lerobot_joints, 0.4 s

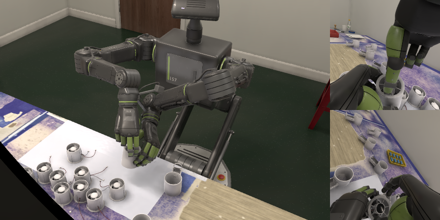R joints 99 17 -81 87 -105 74 -141, 534 35 160, -1 -2 -100, 84 54 -2, 53, tips 15 13 125, 23 81 126, 7 81 125, -10 40 66, -21 39 59. L joints 113 6 -123 112 -134 97 11, 535 32 107, 77 -25 -59, -42 -90 -16, 50, tips 19 -11 125, 23 -78 126, 4 -76 127, -13 -66 122, -28 -67 109. Torso joints 227. Camera 1228 526 941, -71 -38 -60, -49 87 2
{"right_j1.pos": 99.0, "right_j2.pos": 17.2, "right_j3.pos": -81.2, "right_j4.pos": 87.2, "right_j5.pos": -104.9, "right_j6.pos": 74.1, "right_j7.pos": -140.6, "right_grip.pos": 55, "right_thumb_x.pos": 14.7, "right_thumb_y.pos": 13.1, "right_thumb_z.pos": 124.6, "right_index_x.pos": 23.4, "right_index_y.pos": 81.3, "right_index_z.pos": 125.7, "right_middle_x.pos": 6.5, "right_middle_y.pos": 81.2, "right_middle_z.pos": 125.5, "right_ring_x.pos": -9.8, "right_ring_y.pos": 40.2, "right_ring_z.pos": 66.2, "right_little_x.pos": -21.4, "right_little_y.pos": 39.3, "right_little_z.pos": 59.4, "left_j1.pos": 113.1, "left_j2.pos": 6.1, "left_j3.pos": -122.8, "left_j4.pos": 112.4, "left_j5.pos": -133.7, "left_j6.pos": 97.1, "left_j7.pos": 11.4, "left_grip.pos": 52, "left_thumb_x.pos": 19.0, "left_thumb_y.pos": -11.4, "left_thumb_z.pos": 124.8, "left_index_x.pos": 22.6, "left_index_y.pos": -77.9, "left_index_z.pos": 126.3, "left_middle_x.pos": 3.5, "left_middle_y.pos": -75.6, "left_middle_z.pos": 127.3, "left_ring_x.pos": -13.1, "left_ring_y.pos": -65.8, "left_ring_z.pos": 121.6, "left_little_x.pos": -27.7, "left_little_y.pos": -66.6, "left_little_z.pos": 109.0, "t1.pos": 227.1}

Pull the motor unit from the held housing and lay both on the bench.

{"right_j1.pos": 97.8, "right_j2.pos": 20.0, "right_j3.pos": -81.6, "right_j4.pos": 92.9, "right_j5.pos": -109.5, "right_j6.pos": 70.9, "right_j7.pos": -137.0, "right_grip.pos": 56, "right_thumb_x.pos": 14.8, "right_thumb_y.pos": 12.6, "right_thumb_z.pos": 124.6, "right_index_x.pos": 23.4, "right_index_y.pos": 81.7, "right_index_z.pos": 125.7, "right_middle_x.pos": 6.5, "right_middle_y.pos": 81.6, "right_middle_z.pos": 125.4, "right_ring_x.pos": -9.8, "right_ring_y.pos": 40.2, "right_ring_z.pos": 65.9, "right_little_x.pos": -21.1, "right_little_y.pos": 39.3, "right_little_z.pos": 58.6, "left_j1.pos": 113.1, "left_j2.pos": 6.2, "left_j3.pos": -122.8, "left_j4.pos": 112.4, "left_j5.pos": -133.7, "left_j6.pos": 97.1, "left_j7.pos": 11.4, "left_grip.pos": 37, "left_thumb_x.pos": 19.5, "left_thumb_y.pos": -68.4, "left_thumb_z.pos": 101.8, "left_index_x.pos": 20.3, "left_index_y.pos": -43.7, "left_index_z.pos": 116.0, "left_middle_x.pos": 4.6, "left_middle_y.pos": -53.8, "left_middle_z.pos": 119.4, "left_ring_x.pos": -11.7, "left_ring_y.pos": -58.9, "left_ring_z.pos": 119.5, "left_little_x.pos": -27.7, "left_little_y.pos": -66.5, "left_little_z.pos": 109.0, "t1.pos": 227.1}
